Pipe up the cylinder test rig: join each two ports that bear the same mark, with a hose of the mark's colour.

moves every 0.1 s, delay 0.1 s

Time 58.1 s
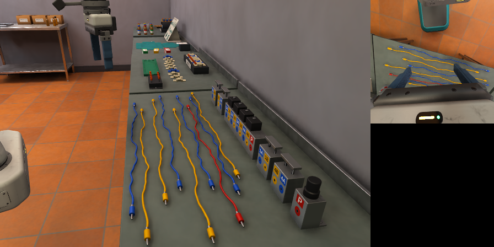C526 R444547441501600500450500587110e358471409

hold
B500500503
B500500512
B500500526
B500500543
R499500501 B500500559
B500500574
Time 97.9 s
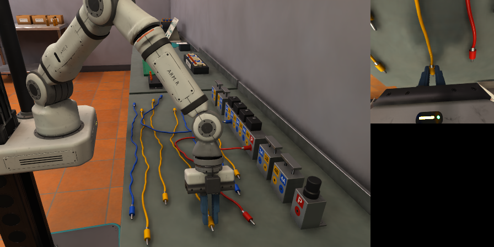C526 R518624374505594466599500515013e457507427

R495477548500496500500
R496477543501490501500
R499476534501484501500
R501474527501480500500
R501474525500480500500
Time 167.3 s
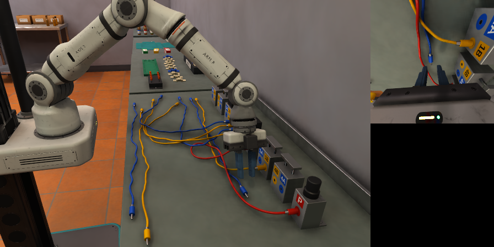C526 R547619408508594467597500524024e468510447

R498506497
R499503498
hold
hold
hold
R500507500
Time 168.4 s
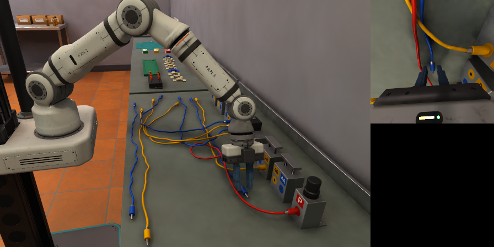C526 R546629407508594467597500523024e471515445

R499506500
hold
R500500500
R500500500500500500476
hold
hold
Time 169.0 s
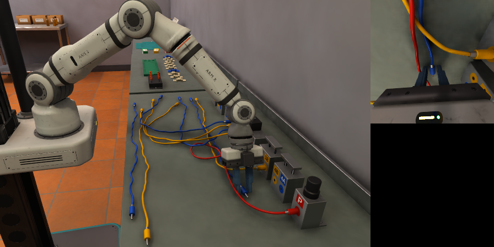C526 R546631407508594467597500523020e472517445

hold
R500499500
R499492500
R499484500500499500500
R498479500500494500500
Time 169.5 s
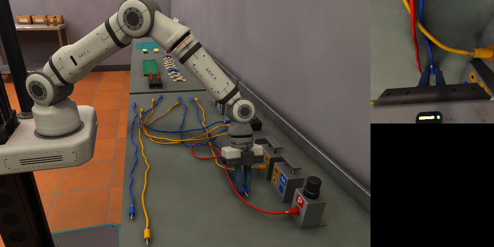C526 R546629407508594467597500523013e471516445

R498480501500489500500
R498482501500485500500
R499483502500482500500
R498483503501481501500
R498483505501480500500
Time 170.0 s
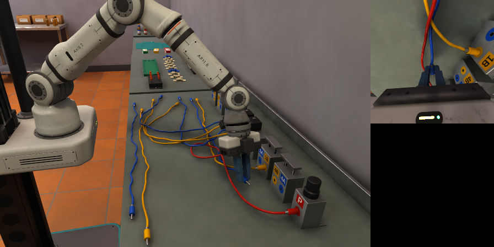C526 R545620408516594469589500546013e466509445

R497484507500480500500
R497485509500480500500
R497486511501481500500
R497489513501481500500
R497492515500480501500
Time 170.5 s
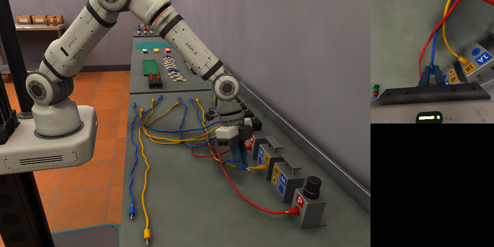C526 R544612412525594477568500573013e459501446

R497494516500480500500
R496497517501480500500
R496498517501480500500
R497500518500480501500
R498501518500481500500
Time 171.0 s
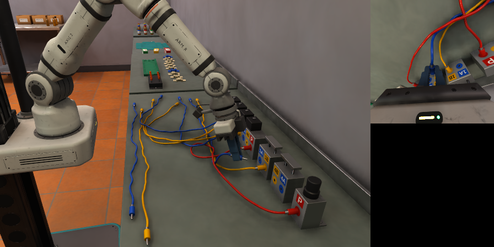C526 R542610421532594487538500592013e454496448

R497502518501481500500
R496502517501480500500
R497503517500480500500
R499506516500480500500
R502510513500481500500
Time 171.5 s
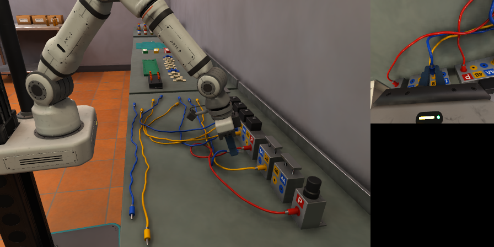C526 R540611430534594498504500600013e453495449

R507515510500482500500
R516520508500489500500
R523523507
R525520505
R522515504
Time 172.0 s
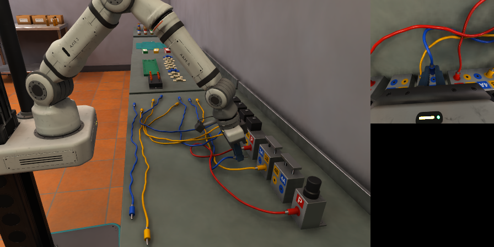C526 R548621434533594505484500599013e460502448

R516507503
R511503502
hold
hold
hold
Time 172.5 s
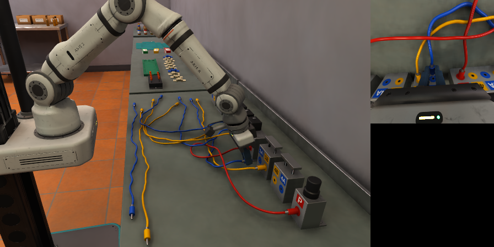C526 R554624436534594505484500599013e466508448

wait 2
R503499500
R506499501500499500500
R509500502
R510500502
R511500502
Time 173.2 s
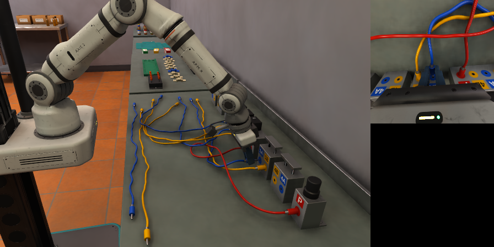C526 R556624436534594505484500599013e467509449

R511499502
R513499502
R515499502
R516499502
R519499503
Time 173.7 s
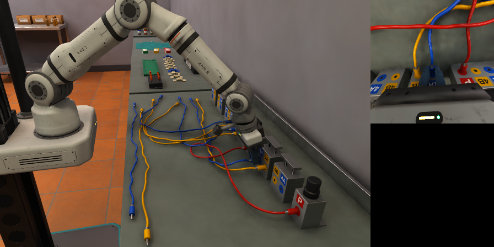C526 R560624437532595506484500599013e469512449

R520499503
R520499503
hold
hold
R510499502
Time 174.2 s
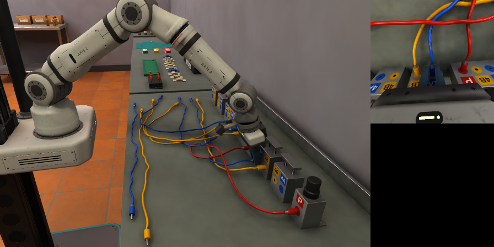C526 R561624437530595506483499599013e471514449

R504499501
R499499500
R496498499
R495498499
hold
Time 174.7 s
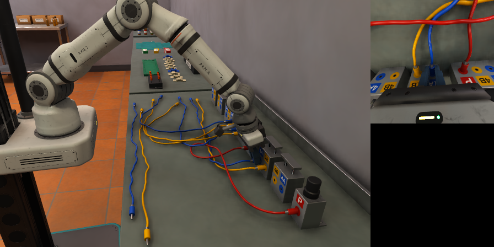C526 R561624437534594505484500599013e469512449

hold
R499499500500500500500
hold
hold
hold
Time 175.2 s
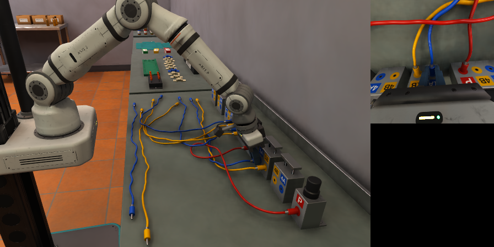C526 R561624437534594505484500599013e469512449

R498499500500500500511
hold
hold
hold
hold
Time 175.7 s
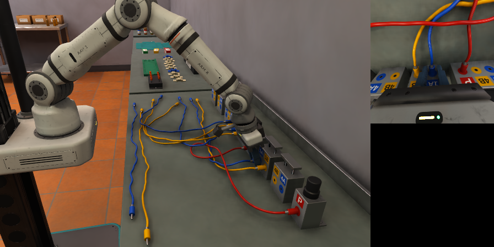C526 R561624437534594505484500599024e469512449

hold
R498496500
R493489499
R487482496500501501500
R481477492500504501500
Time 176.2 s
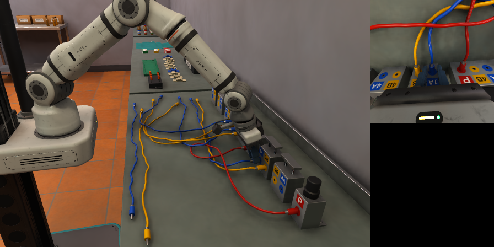C526 R559621436534594505484500599024e468510449

R477477486500509500500
R472482480500514500500
R469489475500517500500
R468495472500519500500
R467499471500519500500
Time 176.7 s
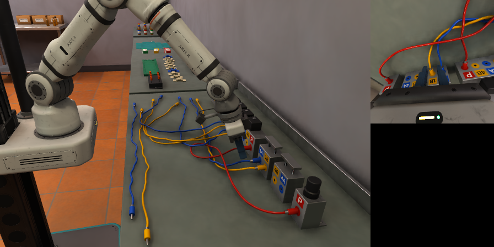C526 R545613427535594498505500600024e457499448

R468500471500519501500
R468500471500519501500
R468499471499519500500
R468500471499519500500
R468500470500520500500
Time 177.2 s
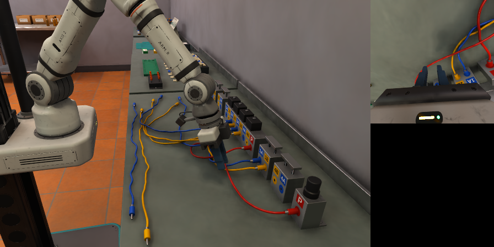C526 R529612412532594487538500592024e449493444

R468500470500520501500
R468499471500519501500
R468499471499519500500
R469500471499519500500
R468500471500519500500
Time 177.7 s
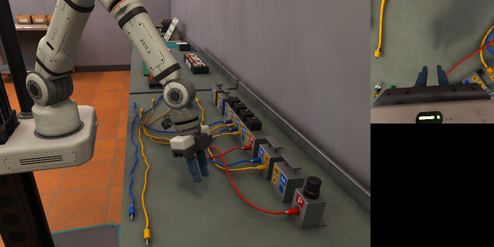C526 R512612396526594477567500574024e442489440

R468500471500520501500
R468500470500520501500
R468500471499519500500
R468501471499519500500
R469502473500518500500
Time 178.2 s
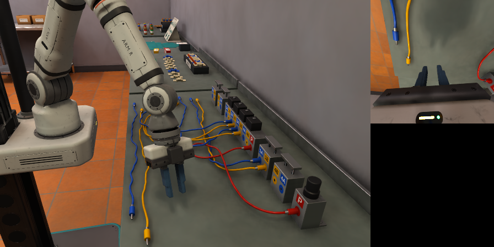C526 R496613381516594470588500547024e437488435

R473505474500517501500
R476508478500515501500
R480511482499513500500
R485514487499510500500
R489514490500507500500
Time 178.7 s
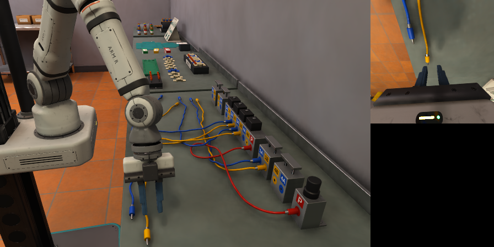C526 R483617370507594467598500521024e434489428

R494511494500504500500
R496508497
R498504499
hold
hold
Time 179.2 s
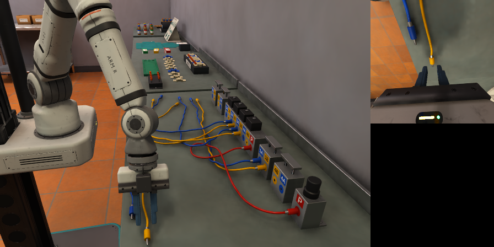C526 R481621367506594466599500516024e436492425

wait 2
R500507499
R500515498
R500520498
R501519499
R500515500
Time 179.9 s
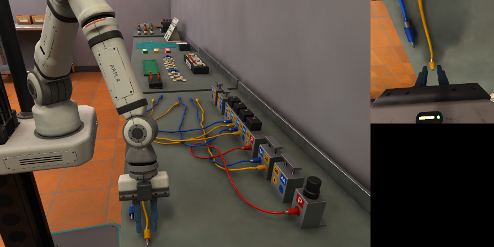C526 R481627367506594466599500516024e438495422

R500511500
hold
hold
hold
R500500501500500500476
hold
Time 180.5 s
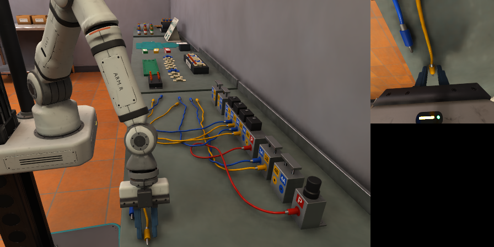C526 R481631367506594466599500516024e440498420

hold
hold
hold
hold
R500495500
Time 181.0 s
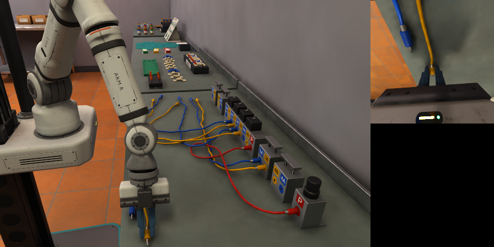C526 R481631367506594466599500516013e441498420

R501487500
R502480501500497500500
R503476502500491500500
R506475504500486500500
R509475506501483500500
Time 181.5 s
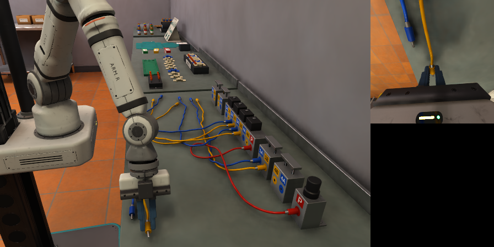C526 R482624367507594466598500521013e437494423

R513477508501481500500
R517480510500480500500
R520484512500480500500
R521488514500480500500
R522490514500479500500
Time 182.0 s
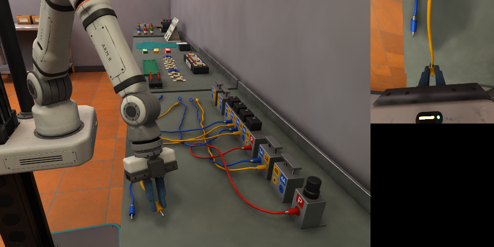C526 R489613372518594471585500552013e432488429

R523492514500479500500
R523494515501480500500
R524496515501480500500
R524497515500480500500
R523498515500480500500
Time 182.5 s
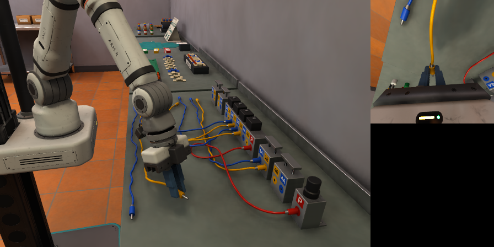C526 R501609379527594479562500579013e434488432

R523499515501480499500
R524499515501480499500
R524500515500480500500
R524500516500480500500
R524500516500480500500
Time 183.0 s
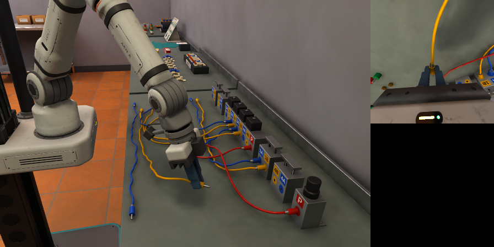C526 R513609387532594490531500595013e438490432

R523500514500480499500
R523501515500480499500
R523501515500480500500
R529502518500483500500
R538504523500488500500
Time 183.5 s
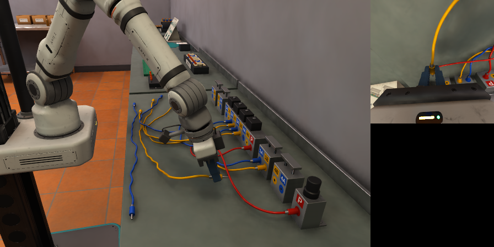C526 R525609395534594501495500600013e445494432

R543510525500494500500
R543518524
R540523518
R536524512
R530521507
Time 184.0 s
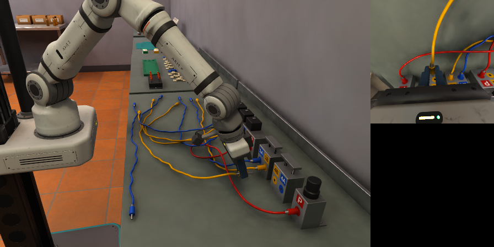C526 R545616407533594505484500599013e458505435

R524517505
R519511503
R514506502
R508502501
hold
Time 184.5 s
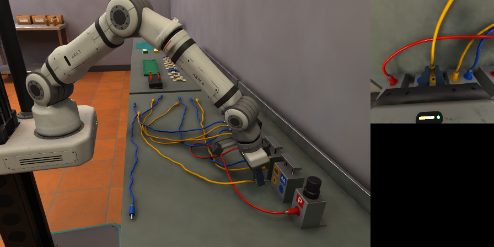C526 R558624409533594505484500599013e467515435

R500499500
hold
hold
R500500500
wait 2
R503500500
R506500501
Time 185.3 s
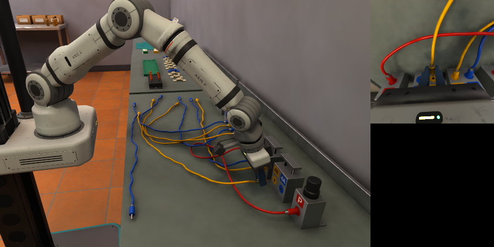C526 R559624410534594505484500599013e468516435

R509500501
R510499502
R511499502
R511499502
R513500502
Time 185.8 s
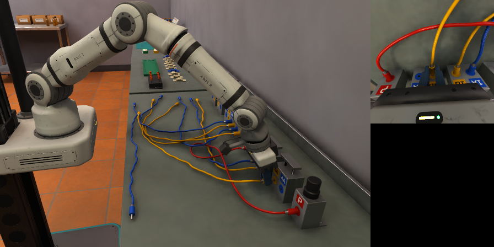C526 R563624410533594505484500599013e470519435

R515500502
R517500502
R520500503
R518500502
R517500502
